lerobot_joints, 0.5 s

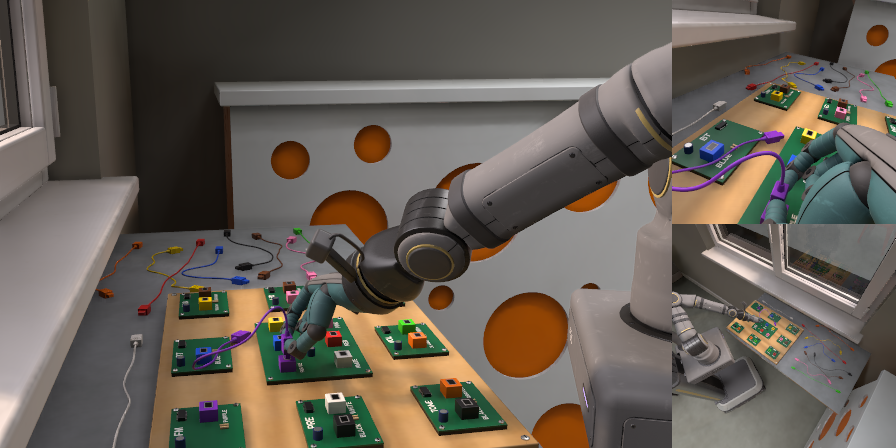R joints -97 60 -70 133 42 6 88, 465 87 844, 56 19 -81, 37 -93 4, 3, tips 15 28 90, 16 49 91, 5 37 53. Torso joints 509. Base. Camera 261 772 1133, 21 -95 -22, -98 -21 -1
{"j1.pos": -96.9, "j2.pos": 59.9, "j3.pos": -70.0, "j4.pos": 132.9, "j5.pos": 41.9, "j6.pos": 5.6, "j7.pos": 87.5, "grip.pos": 4, "thumb_x.pos": 14.6, "thumb_y.pos": 27.7, "thumb_z.pos": 89.8, "index_x.pos": 15.9, "index_y.pos": 49.1, "index_z.pos": 91.3, "middle_x.pos": 5.3, "middle_y.pos": 37.4, "middle_z.pos": 53.4, "t1.pos": 508.9, "forward.pos": 0.0, "left.pos": 0.0, "turn_left.pos": 0.0}

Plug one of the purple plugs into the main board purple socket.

{"j1.pos": -95.1, "j2.pos": 59.2, "j3.pos": -66.7, "j4.pos": 133.8, "j5.pos": 41.0, "j6.pos": 0.1, "j7.pos": 86.0, "grip.pos": 0, "thumb_x.pos": 16.9, "thumb_y.pos": 44.7, "thumb_z.pos": 80.9, "index_x.pos": 18.5, "index_y.pos": 33.0, "index_z.pos": 81.3, "middle_x.pos": 5.3, "middle_y.pos": 37.4, "middle_z.pos": 52.5, "t1.pos": 508.7, "forward.pos": 0.0, "left.pos": 0.0, "turn_left.pos": 0.0}
